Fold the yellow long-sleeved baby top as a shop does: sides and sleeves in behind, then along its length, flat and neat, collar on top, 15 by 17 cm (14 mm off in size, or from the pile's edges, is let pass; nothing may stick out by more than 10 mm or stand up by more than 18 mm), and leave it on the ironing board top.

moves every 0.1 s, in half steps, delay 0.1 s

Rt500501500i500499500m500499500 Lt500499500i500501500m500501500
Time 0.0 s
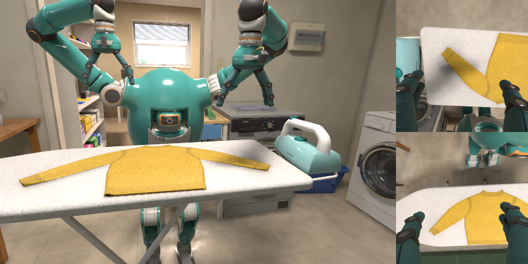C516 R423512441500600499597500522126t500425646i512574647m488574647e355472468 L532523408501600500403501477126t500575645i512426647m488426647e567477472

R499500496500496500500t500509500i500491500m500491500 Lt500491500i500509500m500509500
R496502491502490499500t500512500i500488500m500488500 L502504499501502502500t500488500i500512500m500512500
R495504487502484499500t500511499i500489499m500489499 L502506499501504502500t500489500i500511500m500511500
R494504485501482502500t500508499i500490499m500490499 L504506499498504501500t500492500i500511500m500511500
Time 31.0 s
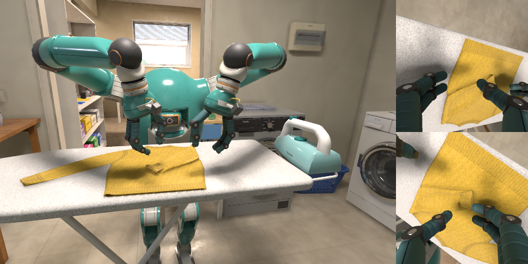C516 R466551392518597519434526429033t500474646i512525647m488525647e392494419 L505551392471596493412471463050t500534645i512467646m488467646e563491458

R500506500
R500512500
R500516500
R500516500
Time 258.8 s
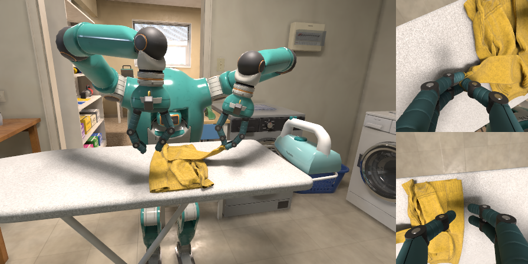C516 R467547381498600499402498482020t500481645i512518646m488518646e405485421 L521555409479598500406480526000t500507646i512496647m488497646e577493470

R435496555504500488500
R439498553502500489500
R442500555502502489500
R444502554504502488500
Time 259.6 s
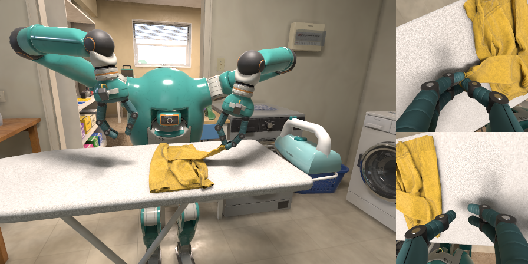C516 R441545404517599502403517483020t500481645i512518646m488518646e364485435 L521555409479598500406480526000t500507646i512496647m488497646e577492470

R466500534502500489500
R480500521
hold
hold
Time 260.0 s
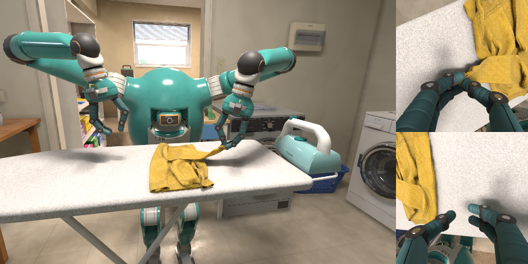C516 R434546411524597503404524484020t500481645i512518646m488518646e353489442 L521555409479598500405480526000t500507646i512496647m488497646e577493470

hold
R500500500 L498498494502498499500
L496498489502494499500
L496498484502492499500
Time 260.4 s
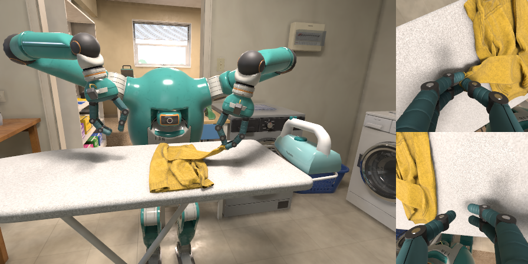C516 R434545411524597504404524484020t500481645i512518646m488518646e353489442 L521555409479598501405480525000t500507646i512496647m488497646e576492470

L495496482504490499500
L493496481506488498500
L490496480505486496500
L492496479503486497500
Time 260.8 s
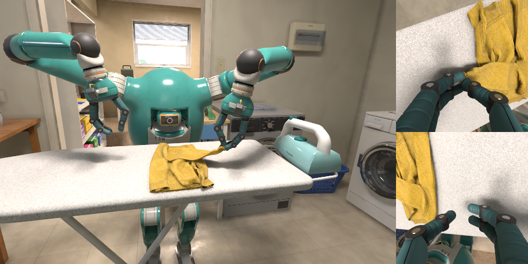C516 R434545411523597504404524484020t500481645i512518646m488518646e353489442 L520555405480598502404480518000t500507646i512496647m488497646e573492466

L489494478504484499500e476492483
L488494479506482500500e474492482
L485494478508480499500t500472483
L483492479508478499500
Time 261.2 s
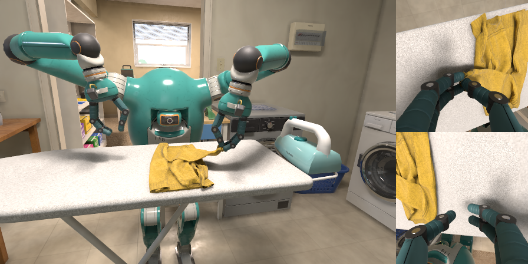C516 R434546411523597504404524484020t500481645i512518646m488518646e353490441 L518554401482598503402482505000t500507646i512496647m488497646e568491462

L484492480508476499500
L479490480510472498500
L478490481512468498500
L475488480512466498500
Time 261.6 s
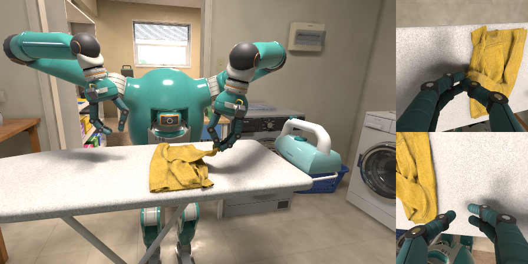C516 R434545411523597504404524484020t500481645i512518646m488518646e353490441 L514552396482598507402483486000t500507646i512496647m488497646e562491458

L473488480514466497500
L471490479514464497500
L471492479512462498500
L469492480510464498500
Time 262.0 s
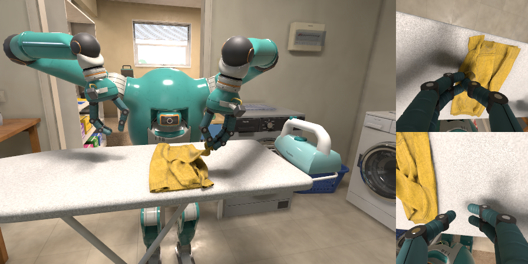C516 R434545411523597504404524484020t500481645i512518646m488518646e353489441 L508549392482598511409488460000t500507646i512496647m488497646e553491452

L469494480509466496500
L469494480507466495500
L469496480507464495500
L469496480507464495500
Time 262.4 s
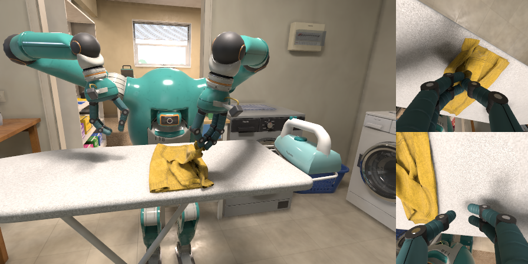C516 R434546411523597504404524484020t500481645i512518646m488518646e353490441 L502548388481597513423493437000t500507646i512496647m488497646e544491448

L469498480507466495500
L469500482507468495500e453502488
L470502484507468495500
L471502486505468496500
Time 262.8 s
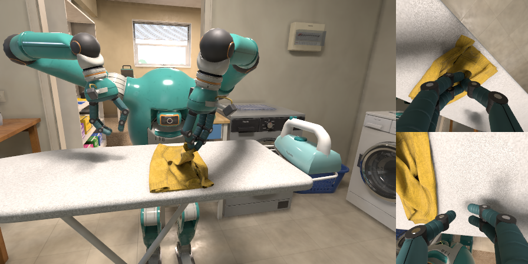C516 R434545411523597504404524484020t500481645i512518646m488518646e353489441 L495547384481597513442499419000t500506645i512496647m488498646e534492445

L473506485505470496500
L475510486505470496500
L475512486503470497500
L478512487503474497500
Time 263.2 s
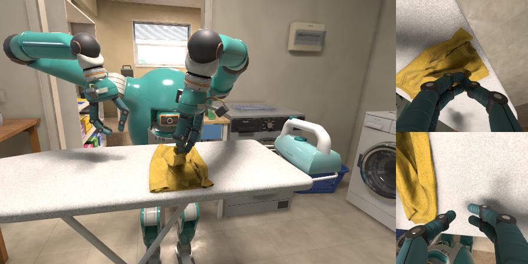C516 R434546411523597504404524484020t500481645i512518646m488518646e353489441 L489548380481597512462504408000t500506645i512496647m488498646e526495443

L479514489503478497500
L481514490502482499500
L484514491502484499500
L486516492501486497500
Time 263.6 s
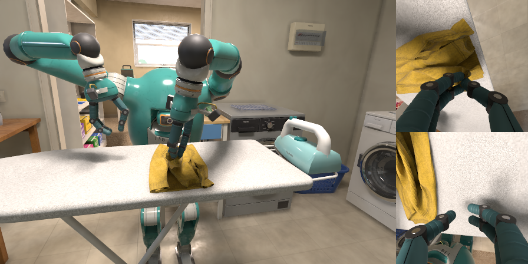C516 R434546411523597504404524484020t500481645i512518646m488518646e353489442 L484551378481598511479507403000t500506645i512496647m488498646e521498442

L488518492501488497500
L488518492502490499500
L489518494502490499500
L491518493500492500500
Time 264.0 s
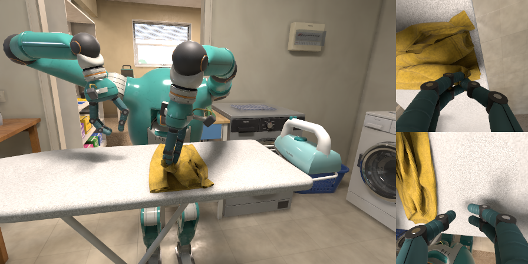C516 R434545411523597504404524484020t500481645i512518646m488518646e353489441 L482555376481598510488508401000t500506645i512496647m488498646e517501441

L493518494499494498500
L494518496499494498500
L494514496500496500500
L497508497
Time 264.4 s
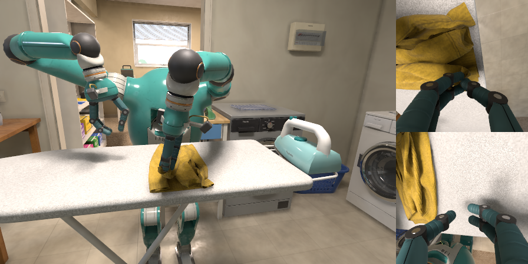C516 R434545411523597504404524484020t500481645i512518646m488518646e353489441 L480559375481598509493508401000t500506645i512496647m488498646e515504440

hold
hold
hold
L502504499500498500500
L501508497
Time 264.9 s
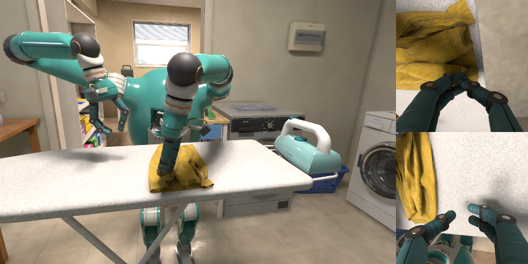C516 R434545411523597504404524484020t500481645i512518646m488518646e353489441 L479560375481598509494508401000t500506645i512495648m488498646e514505440

L499512498499498498500
L497514499499498498500
L499514498500496500500
L501514497
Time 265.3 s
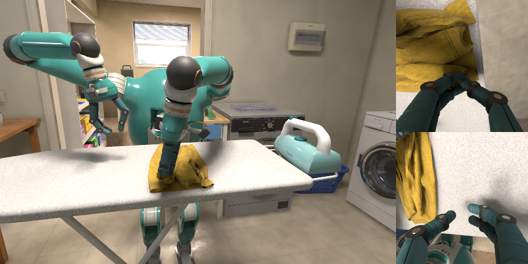C516 R434546411523597504404524484020t500481645i512518646m488518646e353489441 L479562374482598509495508400000t500506645i512495648m488498646e514505440

L501512497498498501500
L499510498497498499500
hold
L498502501
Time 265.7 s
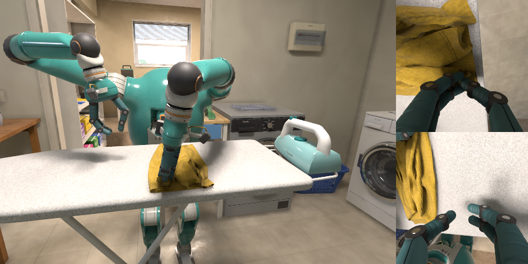C516 R434546411523597504404524484020t500481645i512518646m488518646e353489441 L480564374481598508497507400000t500506645i512495648m488498646e516506440

hold
hold
hold
L499500498t500477486i500520489m500516491
L500498496497500499500t500491493i500506494m500503496
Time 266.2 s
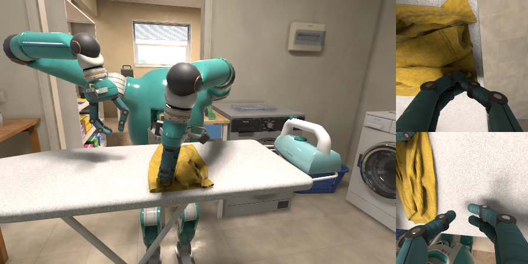C516 R434545411523597504404524484020t500481645i512518646m488518646e353489441 L479565374482598507497507400000t500506645i512495648m488498646e516506440

L500498496496500500500t500508499i500491498m500488500
L502496493494498500500t500514500i500486499m500483501
L502498493496498500500t500516502i500485501m500483502
L502498493496500500500t500509501i500491501m500491501
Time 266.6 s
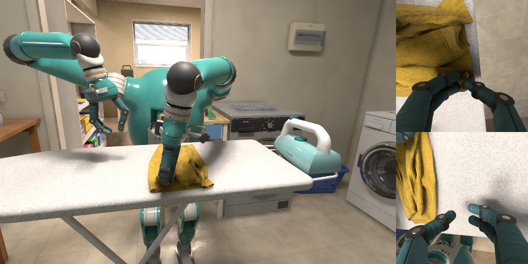C516 R434545411523597504404524484020t500481645i512518646m488518646e353489441 L479564372482598504498504400012t500515645i512486646m488486646e517505440

L500496496496500500500t500503500i500497500m500497500
L500492496496500500500
L500484496496500500500t500499500i500501500
L500476496496502500500
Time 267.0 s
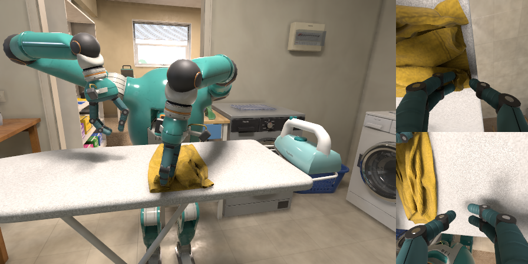C516 R434545411523597504404524484020t500481645i512518646m488518646e353489441 L480563371482598501498501400023t500521645i512480646m488481646e517503440

L502472499494512500500
L503472501494524500500
L505470502493530503500
L508468503493530503500
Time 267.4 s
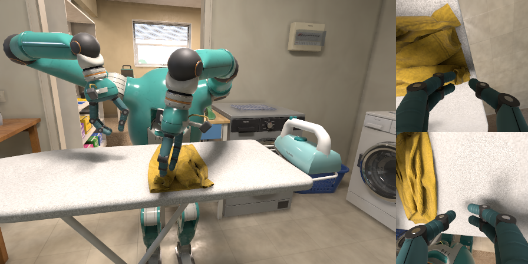C516 R434545411523597504404524484020t500481645i512518646m488518646e353489441 L480557371482598499486496401022t500520645i512481646m488481646e518500441

L513470506493530503500
L516474509493530503500
L524476517493530503500
L532478526493530503500e557462521
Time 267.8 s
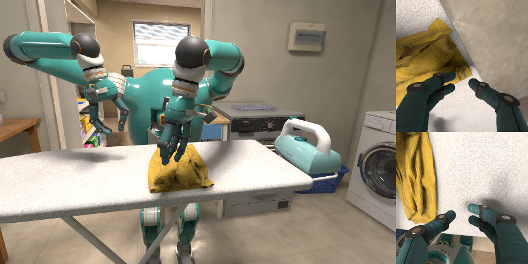C516 R434546411524597504404524484020t500481645i512518646m488518646e353489441 L483551373479598498465490407022t500520645i512481646m488481646e523496442

L543482544493530503500
L552484557493530503500
L561484569492530501500
L564486576492530501500
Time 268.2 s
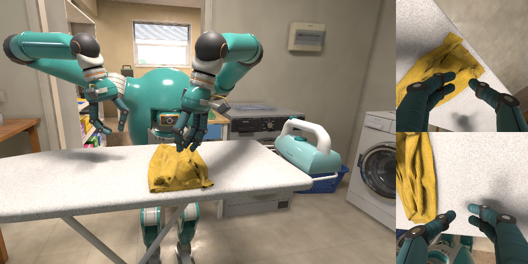C516 R434546411524597504404524484020t500481645i512518646m488518646e353489442 L491548381477597497447485416022t500520645i512481646m488481646e539488449

L562490577493530503500
L559496574494530502500
L553498570494530500500
L549500565492530501500e565496557
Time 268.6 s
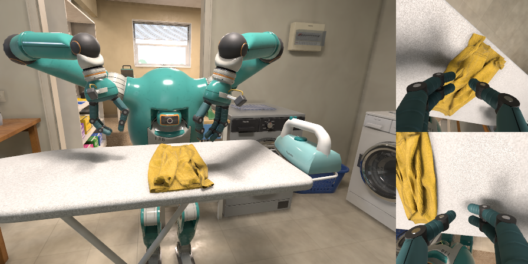C516 R434546411524597504404524484020t500481645i512518646m488518646e353489442 L506545399475597496429479433022t500520645i512481646m488481646e560483461

L545500562492530501500e558500555
L543502561492530501500e555506554
L539502558492530501500e552510551
L536502555493530503500e547514548
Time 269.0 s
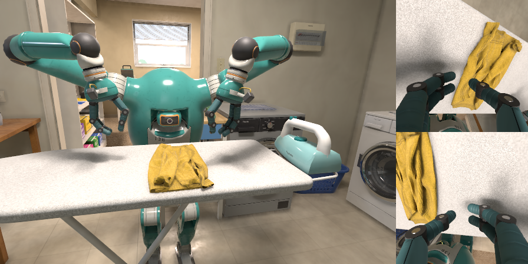C516 R434545411524597504404524484020t500481645i512518646m488518646e353490442 L514545411473596495417475450022t500520645i512481646m488481646e574483474

L532504550492530501500e540514547
L529506547492530501500e534514545
L525504542490530502500
L519504533492528501500
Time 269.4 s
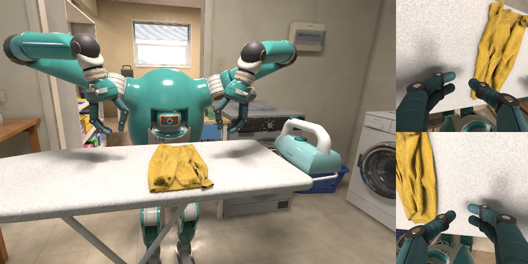C516 R434546411524597504404524484020t500481645i512518646m488518646e353490441 L521546423471595495408470474022t500520645i512481646m488481646e583486484

L512502519496518500500
hold
L500500500500500500500
hold
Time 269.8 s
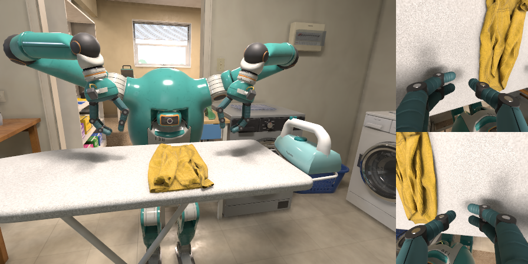C516 R434545411524597504404524484020t500481645i512518646m488518646e353490442 L523547427470595495406470486022t500520645i512481646m488481646e586488489

L499500496500498500500t500505500i500495500m500495500
L486500482504488500500
L472500461510476498500
L461500449512468498500m500499500
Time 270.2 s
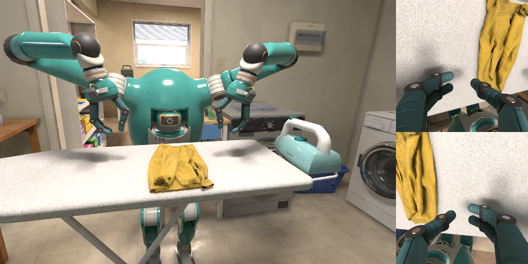C516 R434545411523597504404524484020t500481645i512518646m488518646e353490441 L522547424470595495407470479030t500524645i512477646m488477646e585488487

L457500444509468496500
L455500440509468496500
L452500437510468498500e438482438
L449500434510468498500
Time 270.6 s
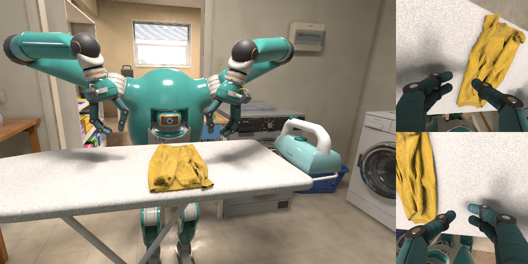C516 R434545411523597504404524484020t500481645i512518646m488518646e353490441 L513547411474596497414475455032t500525645i512476646m488476646e575484474

L449498434507468497500
L450500436507468497500
L448500437507470497500
L449502440509470496500
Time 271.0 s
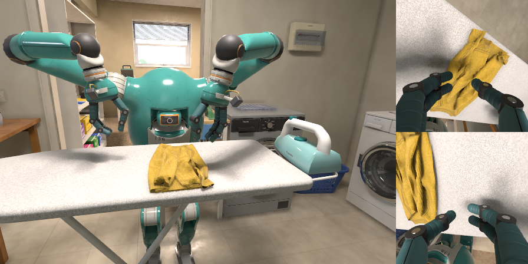C516 R434546411523597504404524484020t500481645i512518646m488518646e354489441 L503546399476597497425480437032t500525645i512476646m488476646e560483462

L451502444507468497500
L452500448507468497500
L453500452507468497500
L453510456507468497500
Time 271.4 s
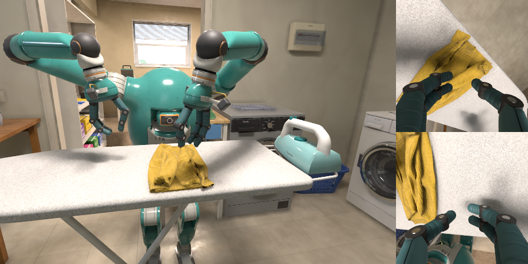C516 R434545411523597504404524484020t500481645i512518646m488518646e354489441 L491547385479598498444487418032t500525645i512476646m488476646e544485451

L452522459507468495500
L455534462507468495500
L459542466505468496500
L469544475506468498500
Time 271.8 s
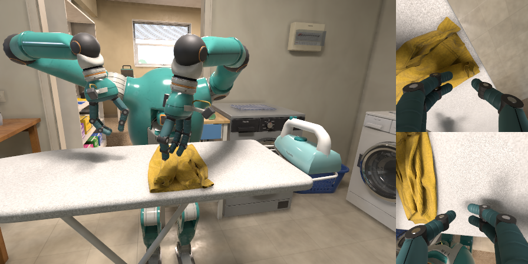C516 R434546411523597504404524484020t500481645i512518646m488518646e354489441 L482552377483599499465493407032t500525645i512476646m488476646e527492445

L479540485506468498500
L490534491505468496500
L497526497505470496500
L500520500503482497500
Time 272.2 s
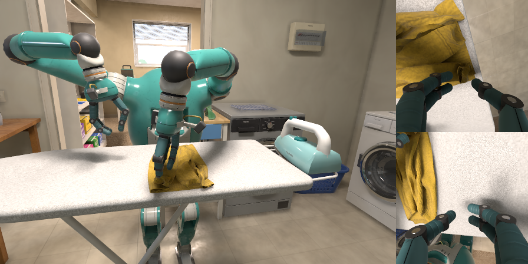C516 R434546411523597504404524484020t500481645i512518646m488518646e353489442 L478559374485599499485497401032t500525645i512476646m488476646e519499442

L500518500502494499500
L500514500
L500512500
hold
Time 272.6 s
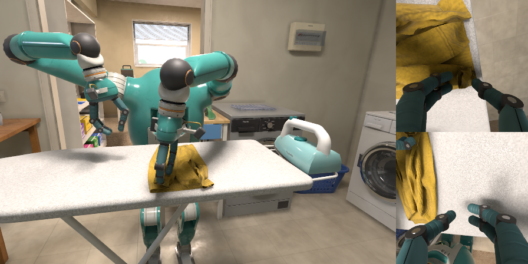C516 R434546411523597504404524484020t500481645i512518646m488518646e353489442 L478564374486599500493499400032t500525645i512476646m488476646e518500441

hold
hold
L502502499t500496500i500504500m500505500
L501502497
L501502497t500496500i500504500
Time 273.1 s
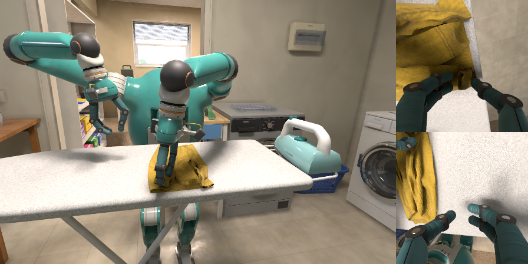C516 R434545411523597504404524484020t500481645i512518646m488518646e353489442 L478564374486599500493499400028t500523645i512478646m488478646e518501441

L499500498t500496500i500504500m500505500
L499500498t500496500i500504500
L500500496t500496500i500504500m500505500
Lt500496500i500504500m500505500
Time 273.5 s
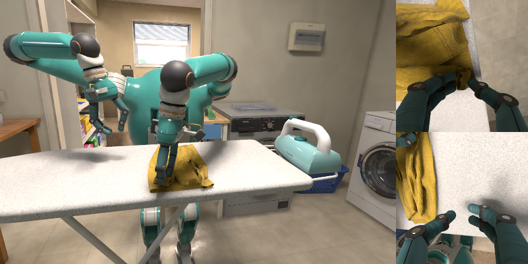C516 R434545411523597504404524484020t500481645i512518646m488518646e353489442 L478564373486599500493499400018t500518645i512483646m488483646e518501441

L499502498t500496500i500504500m500505500
L499502498t500496500i500505500m500505500
L501500497t500496500i500505500m500505500
Lt500496500i500505500m500505500
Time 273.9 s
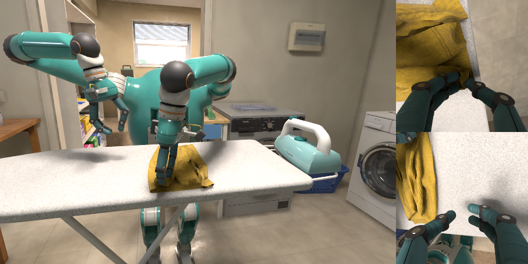C516 R434545411523597504404524484020t500481645i512518646m488518646e353489442 L478565372486599500493499400009t500514645i512487646m488489647e517502441

Lt500496500i500505500m500505500
Lt500496500i500505500m500505500
Lt500496500i500505500m500505500
Lt500496500i500505500m500505500
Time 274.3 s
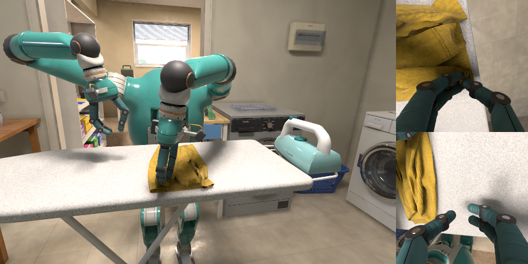C516 R434545411523597504404524484020t500481645i512518646m488518646e353489442 L478564372486599500493499400000t500509645i512493647m488494647e517502441

Lt500495500i500506500m500505500
Lt500494499i500506499m500505499
Lt500492497i500507497m500508497
Lt500481490i500516492m500516492
Lt500472483i500523487m500523487
Lt500471481i500524486m500525485
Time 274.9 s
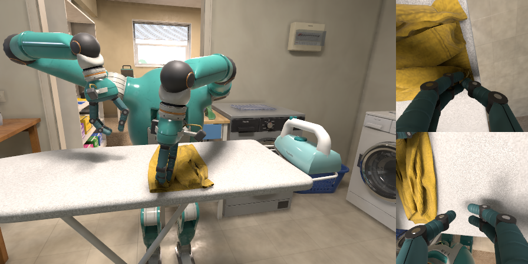C516 R434546411523597504404524484020t500481645i512518646m488518646e353489441 L478564372486599500493499400000t500507646i512495648m488497648e517502441

L501498502t500471482
L503492503m500523487
L505486507501500502500
L505482509501500504500
L507480508503500503500
